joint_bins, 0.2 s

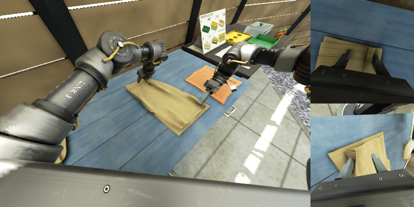R joints 103 29 -123 75 -66 59 -87, 514 -221 859, -48 46 -74, -51 54 67, 55. L joints 100 -11 -135 45 -72 12 11, 709 147 833, 29 37 -88, 70 -71 -7, 66. Torso joints 623. Base. Head 5 52. Camera 125 6 1312, 61 5 -79, 9 -100 0

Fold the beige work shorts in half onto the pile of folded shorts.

130 126 125 124 127 132 125 127 129 128 129 128 128 128 128 152 128 128 128 128 128 128
